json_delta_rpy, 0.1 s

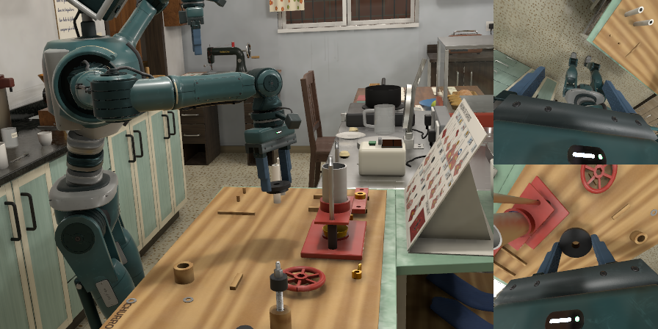R 435 -467 1060, 7 -9 -99, -77 -64 0, 56. L 316 157 1295, 0 0 -100, 0 -100 0, 110. Base. Camera 243 -1668 1442, 11 96 -27, 99 -13 -6

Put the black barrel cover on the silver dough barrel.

{"right": {"position": {"x": 15.2, "y": 12.3, "z": 9.3}, "rotation": {"roll": 0.5, "pitch": 0.6, "yaw": 0.0}, "grip": 0.43}}
